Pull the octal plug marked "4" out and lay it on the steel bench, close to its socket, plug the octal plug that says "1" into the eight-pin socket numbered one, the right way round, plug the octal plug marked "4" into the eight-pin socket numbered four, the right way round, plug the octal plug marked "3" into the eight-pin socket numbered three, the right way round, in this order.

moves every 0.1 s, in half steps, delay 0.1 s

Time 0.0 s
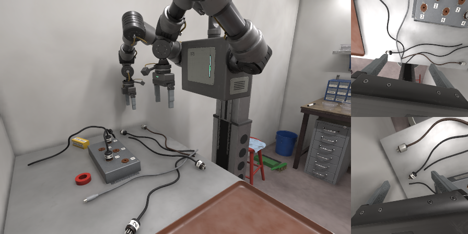C519 R430580530500600500552500414110e453472488 L488553442500600500448500585110e517452396

hold
B500500502
B499500507
B498500515
B497500523
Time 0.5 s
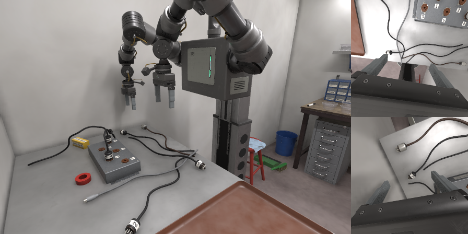C519 R429580529500600500553500415110e453472488 L489553442500600500447500585110e518452396

B496500531
R502498497 B495500538
L503500499 B495500545
B494500550
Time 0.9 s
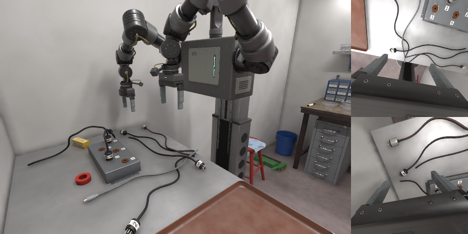C519 R429580517500600500561500421110e457472479 L497553436500600500439500579110e529452393

B493500557
R500500500 B492500563
L503498499 B492499568
B491499572
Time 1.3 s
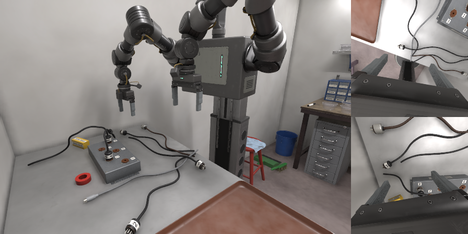C519 R432580496500600500574500432110e465472464 L513553428500600500426500567110e551452391

R501500498 B490499575
B490499578
L502500501 B490499581
B490499582
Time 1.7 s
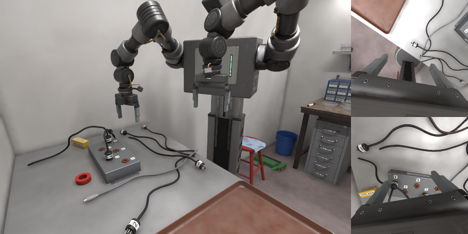C519 R442580469500600500587500451110e481472447 L536553422500600500412500548110e581452395

B489499583
B489499584
B490499584
B490499582
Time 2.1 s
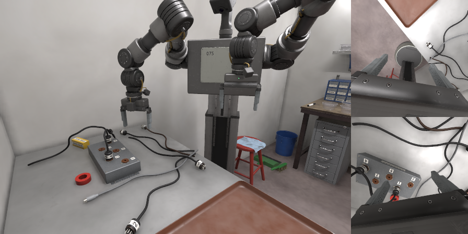C519 R459580444500600500597500475110e502472432 L562553422500600500403500525110e612452407

B490499582
B490499579
B491499575
B491499573
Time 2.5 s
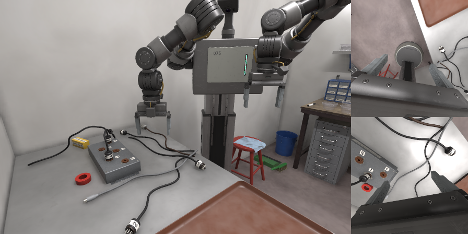C519 R481580424500600500600500499110e526472423 L586553427500600500400500501110e638452425

B491499569
B492499562
B493499557
B494499551
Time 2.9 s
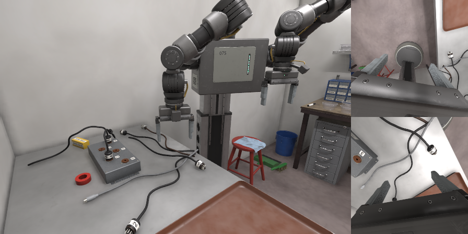C519 R502580412500600500598500519110e547472420 L605553437500600500402500481110e657452446

R497500501 B494500545
L498500499 B495500539
B496500532
B497500525
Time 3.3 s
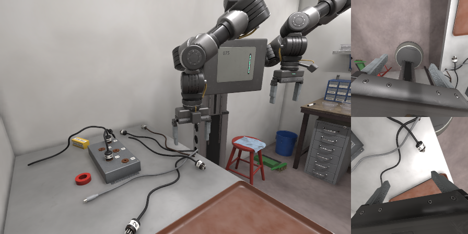C519 R516580407500600500595500531110e561472420 L615553445500600500405500468110e666452461

L497500498 B498500518
R497500501 B499500510
hold
hold
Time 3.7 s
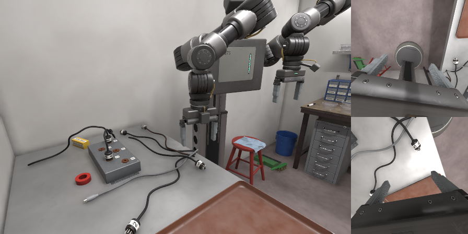C519 R521580406500600500594500535110e567472421 L619553448500600500407500464110e669452468

hold
hold
hold
R483492504501494498460
R460482508501486494460
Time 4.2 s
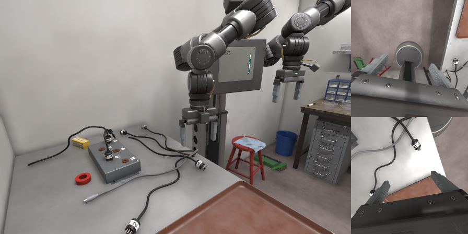C519 R521580406500600500594500535110e567472421 L619553447500600500407500464110e669452468

R429474512502474489460
R404472518501464487460
R389480520501458487470
R388488522501456484500e347478455
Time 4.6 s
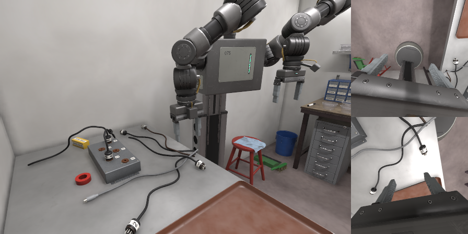C519 R509575408506600501586494550067e551467414 L619553447500600500407500464110e669452468

R385496523501454484500e342486463
R385498523498454485500
R384498524496454483500
R382498523494454482500
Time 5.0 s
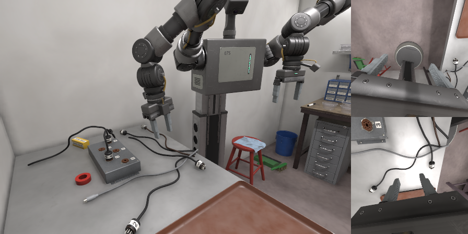C519 R486574412516599504566486574052e521464407 L618553447500600500407500464110e669452468

R382500523494454482500
R385500523494456482500
R386498521493456481500
R385498523490456482500
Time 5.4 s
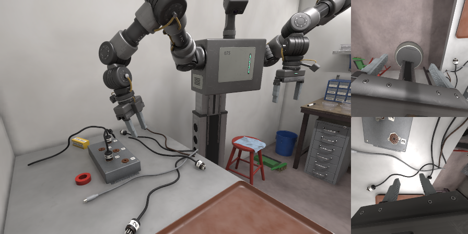C519 R463574417527596508537482591052e492467407 L618553447500600500407500464110e669452468

R385504523488458481500
R388510522488458481500
R396522520487460480500
R406538519487462480500
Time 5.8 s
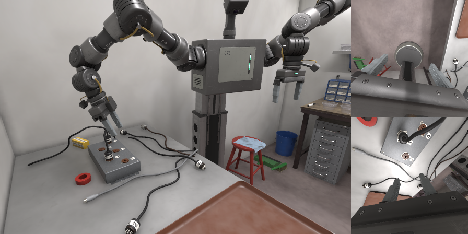C519 R440574421537592511506486599052e466473415 L619553447500600500407500464110e669452468

R416558518486464482500e384570574
R425574515486466484500e395578578
R449584511489476488500e419580565
R475584506493486493500
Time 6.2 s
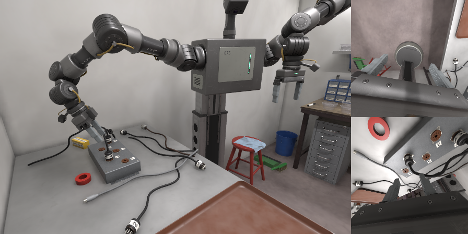C519 R422585425546588514479496598052e442487430 L618553447500600500407500464110e669452468

R504574505495494497500
R524558503497498501500
R536546503
R538538503
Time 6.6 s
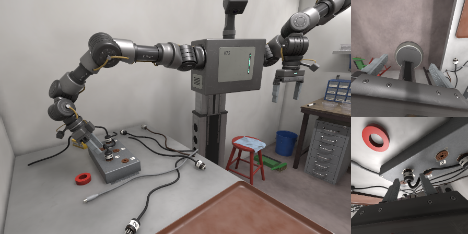C519 R420599427549586514472500596052e436498435 L618553448500600500407500464110e669452468

R531530503
R524522499 L500500500
R517514496
hold
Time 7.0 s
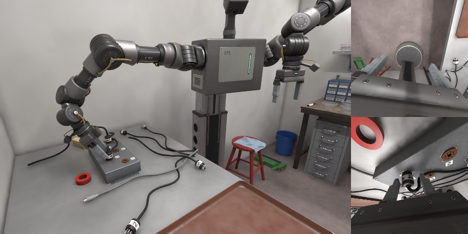C519 R425604429548587515472499596052e439500431 L618553448500600500407500464110e669452468

hold
R507506497
hold
hold
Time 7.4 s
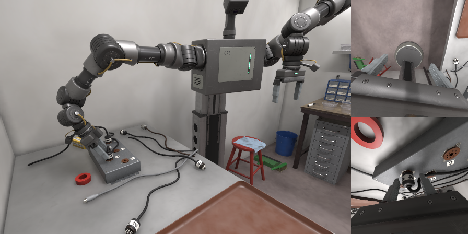C519 R426605429548587515471499596052e439500430 L619553448500600500407500464110e669452468

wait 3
R510508495
R514510492497504501460
R512510491497504501460
R509506494497504501460
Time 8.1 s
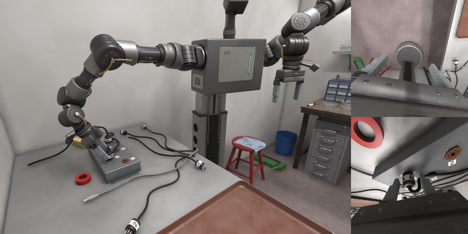C519 R426605428548587514472500596050e439500430 L619553448500600500407500464110e669452468

R509504494498502499463
hold
hold
hold
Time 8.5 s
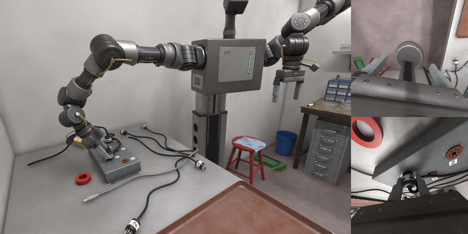C519 R427605428548586514473500596035e439500430 L619553448500600500407500464110e669452468

hold
hold
R505506496
hold
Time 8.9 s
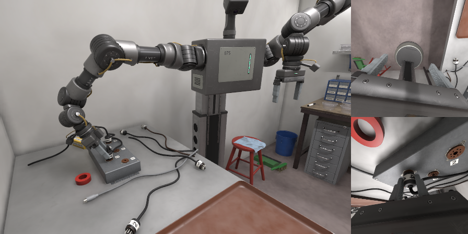C519 R427605428549586513472501596030e439500430 L619553448500600500407500464110e669452468

R505504496
R505502496
R505498496
R505492496
R505484496
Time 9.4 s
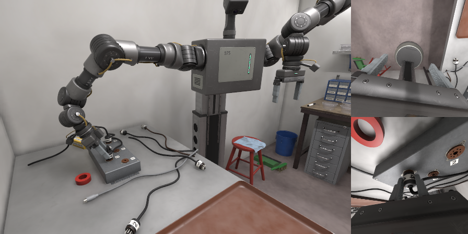C519 R427605428549586513472501596030e439500430 L618553447500600500407500464110e669452468

R505476496
R505464496
R507456497 L505500503
R507456497
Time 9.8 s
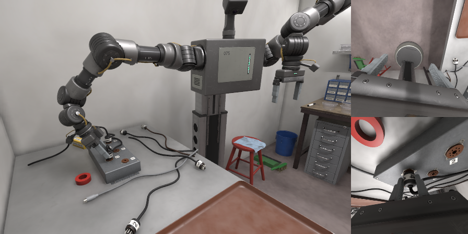C519 R427604428548587513473500596031e441498429 L618553447500600500407500464110e669452468

R506472499
R501490498500502500500
hold
hold
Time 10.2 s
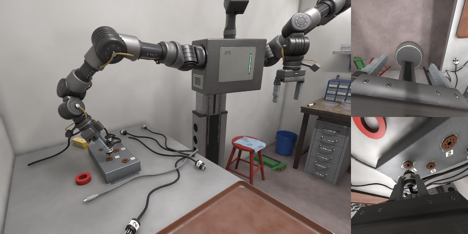C519 R428597427548587513473501596030e441494428 L619553448500600500407500464110e669452468

hold
hold
hold
hold
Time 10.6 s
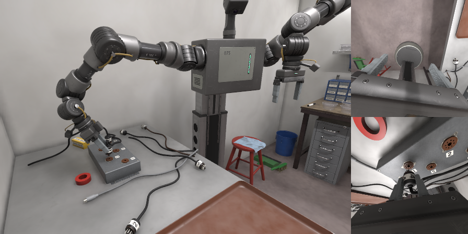C519 R427598427548587512474501596030e441494428 L619553447500600500407500464110e669452468

hold
R504486498503502507500
R510468492506506518500
R522448480511510535500
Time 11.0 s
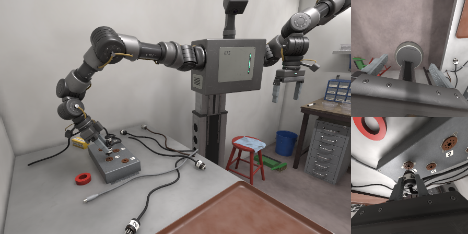C519 R427597427547587513474500597030e443493427 L618553447500600500407500464110e669452468

R530438471514512546500
R539444463516514554500
R545458457514516558500
R553476453513518560500
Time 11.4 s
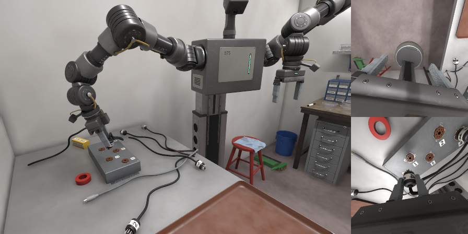C519 R432587422522596517484486598030e467481411 L619553447500600500407500464110e669452468

R555490449510518560500
R560496445507518561500
R560498445505516560500
R558502449504516559500
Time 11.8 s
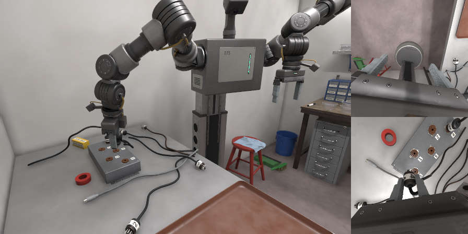C519 R443584412484596524505477597030e506481399 L618553447500600500407500464110e669452468

R553510453501516559500
R546526456500514561500
R538544462498514560500
R528566470496512559500
